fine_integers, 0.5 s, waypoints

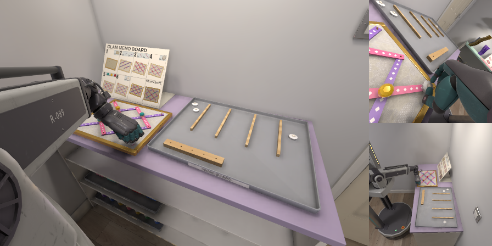R 434 245 36, 0 0 -100, 37 -93 0, 1, tips 18 34 104, 19 62 104, 6 36 87, -9 32 78, -18 32 70. Base. Camera 132 -172 458, 69 42 -58, 51 -86 -1
43420,24511,3632,-30849,-5929,14,52,1762,3362,10405,1851,6201,10429,623,3625,8667,-854,3150,7801,-1836,3206,7039,0,0,0

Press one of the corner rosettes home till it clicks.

43505,24431,3205,-30848,-5929,14,78,1747,3408,10355,1792,6226,10431,665,3559,8582,-854,3148,7746,-1799,3218,7088,-12,6,0
